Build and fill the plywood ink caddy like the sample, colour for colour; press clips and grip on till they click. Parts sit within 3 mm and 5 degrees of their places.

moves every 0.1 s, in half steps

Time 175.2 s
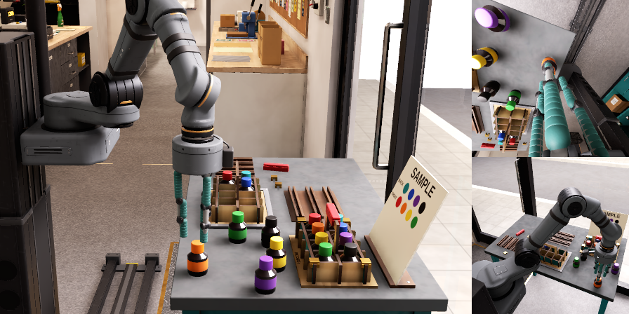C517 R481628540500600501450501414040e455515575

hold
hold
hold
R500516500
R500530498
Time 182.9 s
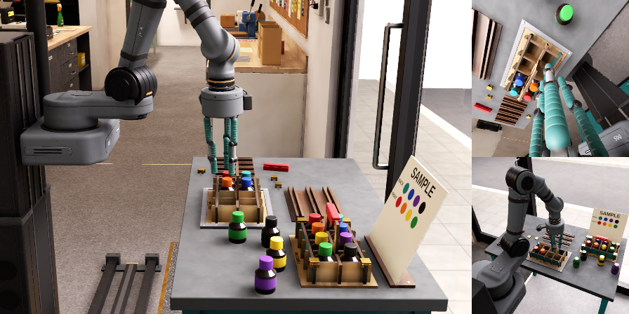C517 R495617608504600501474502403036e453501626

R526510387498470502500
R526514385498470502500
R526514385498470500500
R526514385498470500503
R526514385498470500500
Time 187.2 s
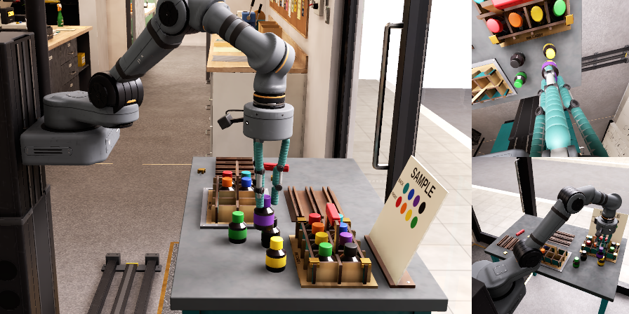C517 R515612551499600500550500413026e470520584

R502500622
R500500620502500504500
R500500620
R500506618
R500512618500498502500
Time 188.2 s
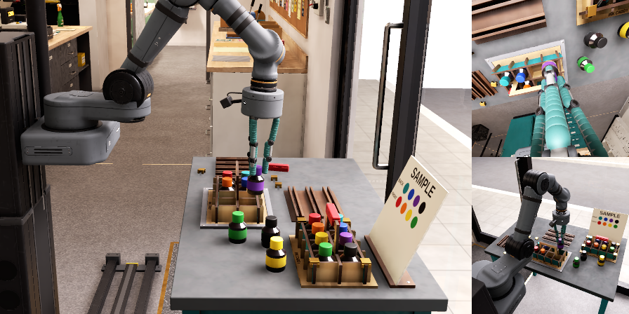C517 R514617615495600499550502414026e471509622

R479520557
R486516529
R495510512
R500504502
hold
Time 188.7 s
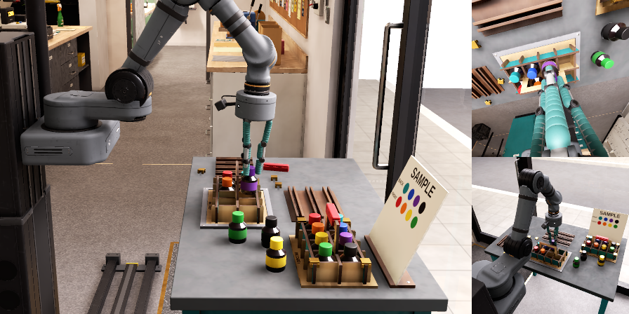C517 R511621623495600500550503414026e471508626

hold
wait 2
R496502500500500502500
R494504500
R496508500
R500512500
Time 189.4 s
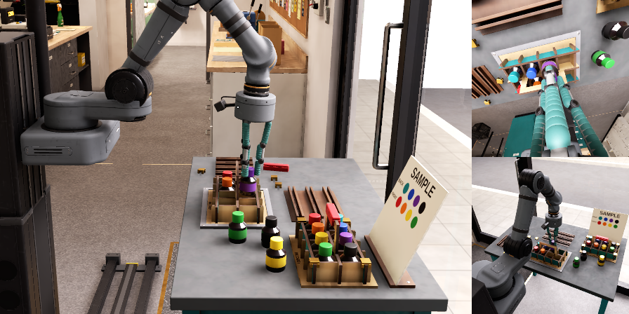C517 R511622623494600500550503414026e471509626

R500520500
R500526500
R498534500
R498536500
R498532500
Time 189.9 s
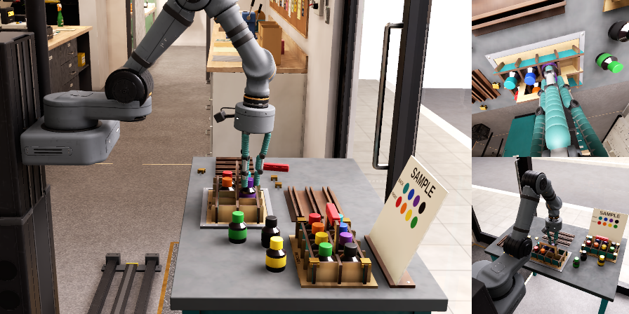C517 R510629623494600500550503414026e476512626

R498524500
R498514500
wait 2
R502500500500500500510
R502500500500500500507
hold
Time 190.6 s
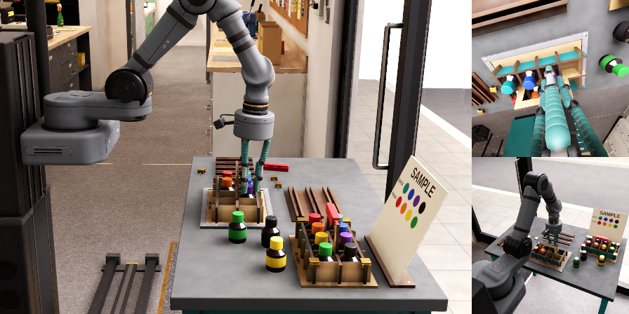C517 R510633623495600500550503413026e478513625

hold
hold
hold
hold
hold
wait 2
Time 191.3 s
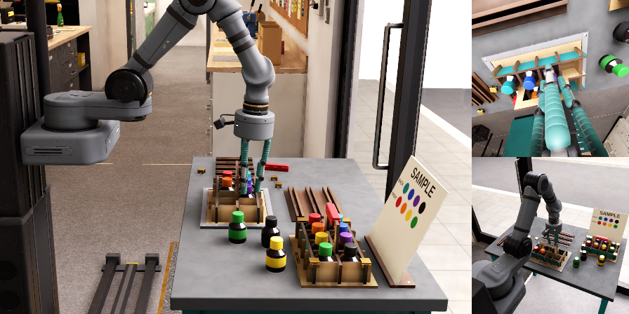C517 R510633623495600500550503414033e478513625

R500474500
R500444500
R500422494500502500500
R501420480500508500500
R509450442500522500500
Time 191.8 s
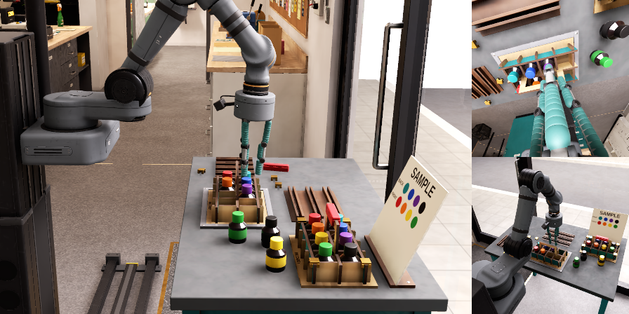C517 R511619621495600500548503412033e469507625

R515488403498538500503
R518512381498546500500
R518518377498546498504
R516520381498546498500
R516520383496546498500
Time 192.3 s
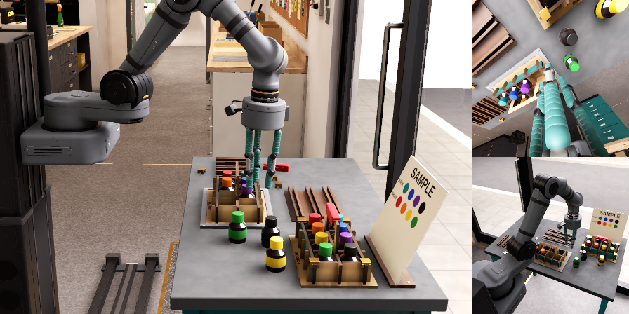C517 R515620592496600501511502401037e473512608

R518520381496546496500
R520520379496546496503
R518518381498546496500
R518518383498544496500
R516518393498540496500
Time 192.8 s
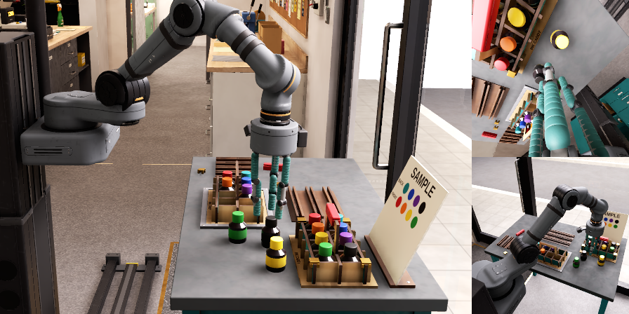C517 R520625560498600501469501405040e477524588

R515516407498536498500
R511510435498526498500
R508506462498514498500
R505502484498506498500
hold
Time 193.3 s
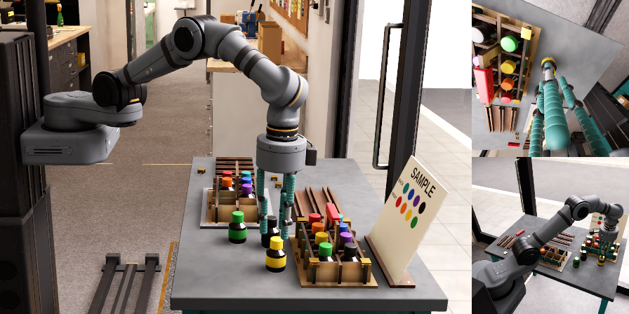C517 R522628545500600501450501413040e479534578

hold
hold
hold
R500514500
R502530500
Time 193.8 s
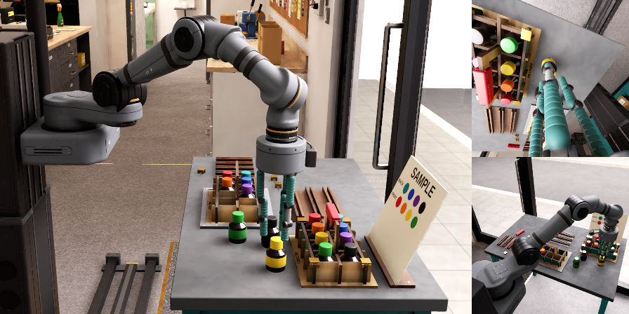C517 R522629545500600501450500413040e479534578

R502536500
R500530500498500500482
R500518500
hold
hold
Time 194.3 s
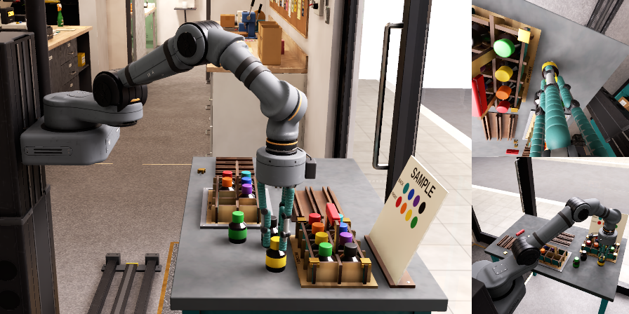C517 R523635545500600500450500413027e480536577

R500500500
hold
R500500500500500500495
R500496502
R498472504
R495442512
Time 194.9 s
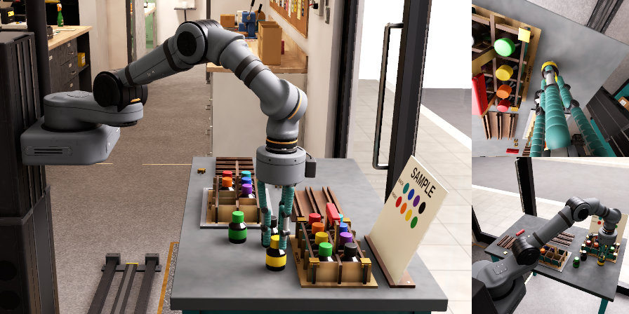C517 R522633545500600500450500413026e480535578

R482426541500500498500
R466426574
R455432596
R450446606502500500500
R448470611
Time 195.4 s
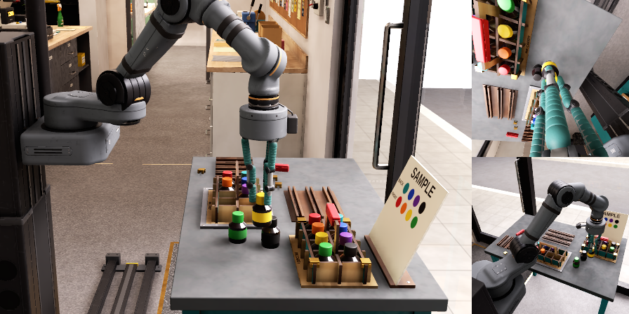C517 R514615564503600499450501413026e469514594

R446490613502500500500
R446500615
R446504617
R446510617502500500500
R448514615
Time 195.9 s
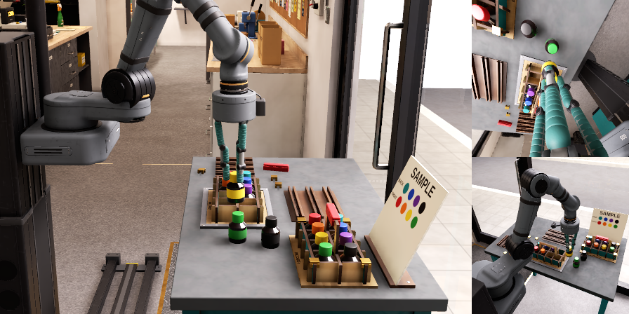C517 R499615595504600499451502413026e457503616

R458516616502500500500
R472516615502500500500
R495516596
R515516567500500500500
R516516535
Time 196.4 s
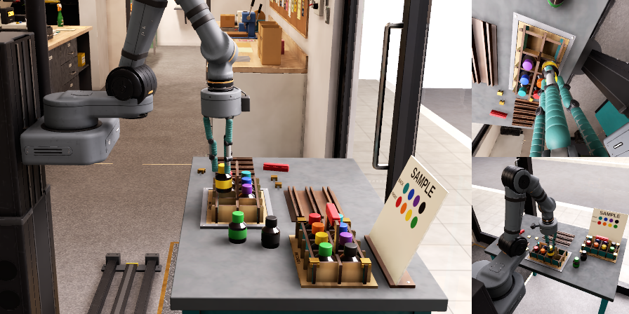C517 R494619621505600499450502413026e454501632

R507512512
R500504502502500498500
R500500500
hold
hold
